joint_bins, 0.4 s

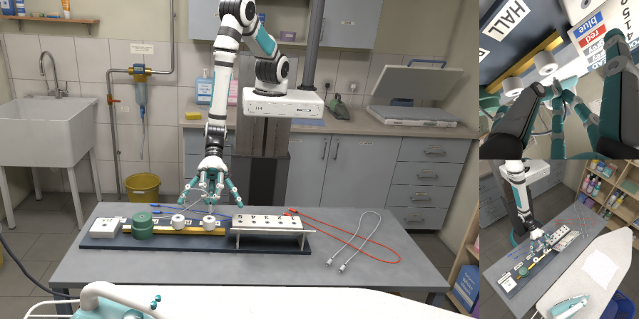R joints 34 47 124 -38 -42 5, 570 -220 136, 75 -1 -66, 66 2 75, 3, tips 0 -7 144, 98 -32 141, 8 7 146, -9 7 146, -98 -32 140. Torso joints 892. Base. Camera 1527 -186 706, -91 5 -40, 3 100 6

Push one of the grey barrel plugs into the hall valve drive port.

125 130 125 133 137 124 0 128 128 128 128 128 128 128 128 128 128 128 128 128 128 128 128 128 128 128
